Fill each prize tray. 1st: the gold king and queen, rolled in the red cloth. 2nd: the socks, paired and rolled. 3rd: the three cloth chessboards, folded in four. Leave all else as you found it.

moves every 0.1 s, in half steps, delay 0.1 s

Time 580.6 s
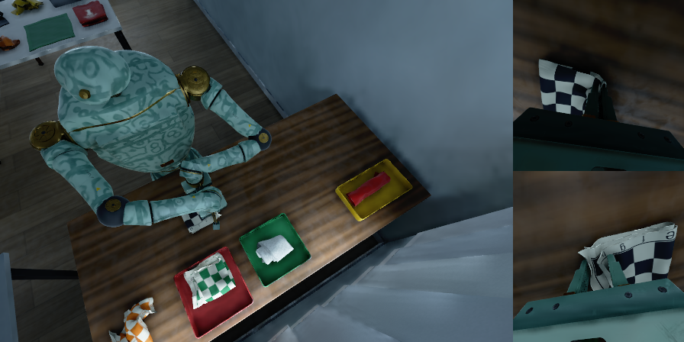C565 R451749315486599504414490450023e394668295 L437744335495600492586508550004e502695375

hold
hold
hold
hold
R490508496499500504490
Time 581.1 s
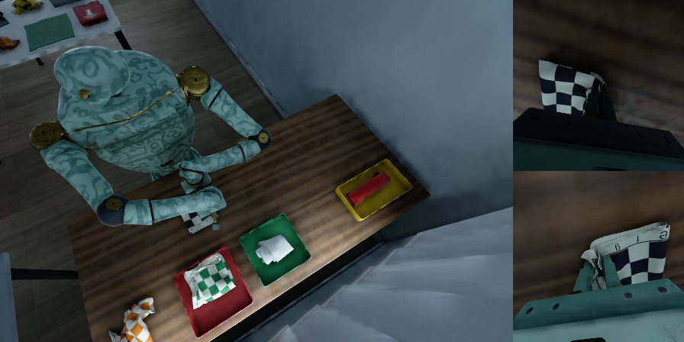C565 R450749315485599503414488450020e394667295 L437744335495600492586508550004e502695375

R485508491497500508490
R489508494497500506494
R492508497500500502494
R496508497500500500495
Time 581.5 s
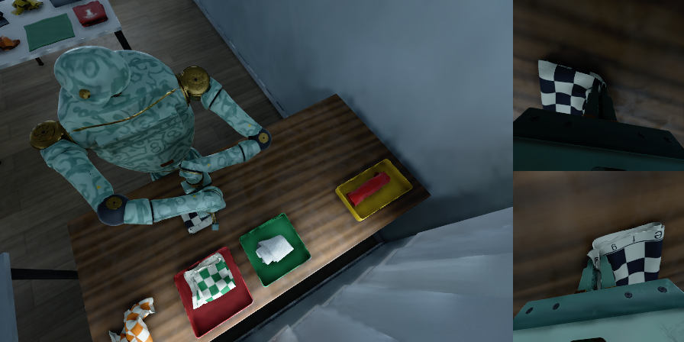C565 R449749314482598501414485451010e394667295 L437744335495600492586508550004e502695375

R496508499500500502495
hold
hold
hold
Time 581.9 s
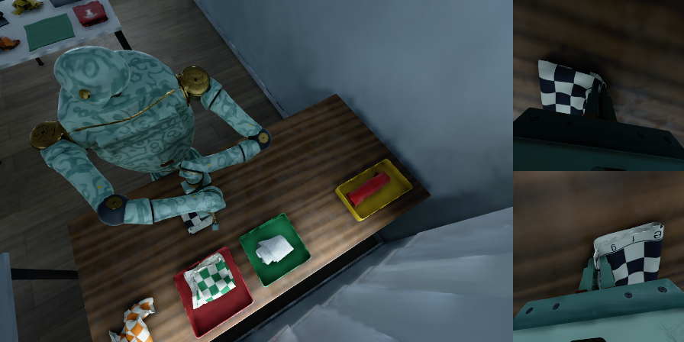C565 R448749314481598501414484451008e395667296 L437744335495600492586508550004e502695375

R496500497504500499500
R495492495507500497500
R493482493507500497500 L498498498500500498500
R493472491509502495500 L496496497499500496500
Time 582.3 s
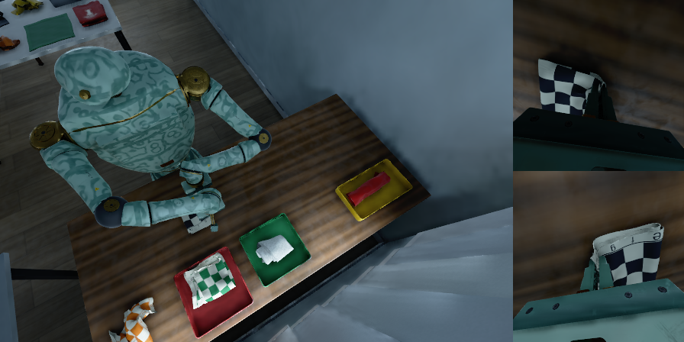C565 R448748313482598504414487450005e393667294 L437744335495600492586508550004e502695375

R493468491509502493500 L494490497499500492500e490496478
R493466491510500491490 L493484495500500490500
R491468490510500491500 L491478492501500492500
R491470490509500493500 L491478492501500494500
